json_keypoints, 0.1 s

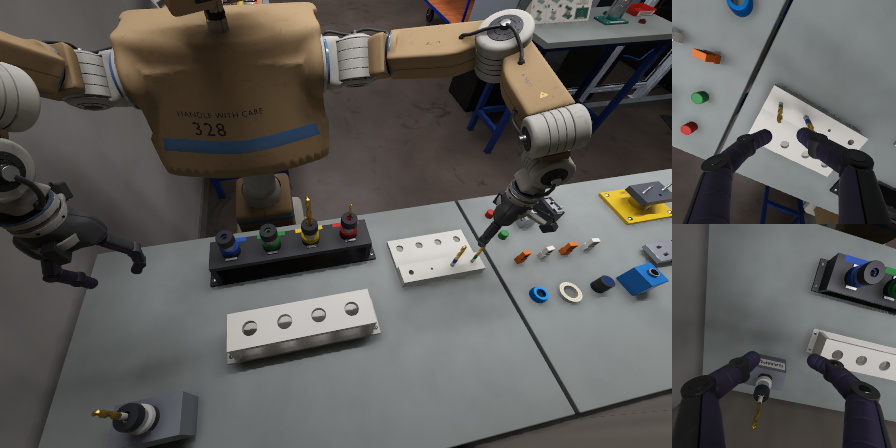R 418 -209 291, 0 0 -100, -21 98 0, 50, tips 0 -34 146, 0 33 147. L 383 542 148, -1 -1 -100, 54 -84 1, 26, tips 0 22 146, 0 -20 147. Base. Camera 702 96 738, -58 13 -81, 19 98 2
{"right": {"points": [417.6, -208.8, 411.5, 424.9, -242.7, 291.4, 410.5, -174.4, 291.5], "thumb": [0.0, -33.5, 146.0], "index": [0.0, 32.8, 146.5]}, "left": {"points": [384.1, 543.2, 268.3, 395.2, 522.6, 148.4, 370.8, 561.0, 148.2], "thumb": [0.0, 21.7, 146.1], "index": [0.0, -20.4, 146.7]}, "base": [0.0, 0.0, 0.000]}

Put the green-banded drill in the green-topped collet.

{"right": {"points": [417.5, -208.8, 411.5, 424.8, -242.9, 291.4, 410.3, -174.2, 291.5], "thumb": [0.0, -34.0, 146.0], "index": [0.0, 33.4, 146.5]}, "left": {"points": [386.5, 549.8, 220.3, 399.4, 530.5, 100.3, 373.1, 568.1, 100.2], "thumb": [0.0, 21.9, 146.1], "index": [0.0, -20.1, 146.8]}}
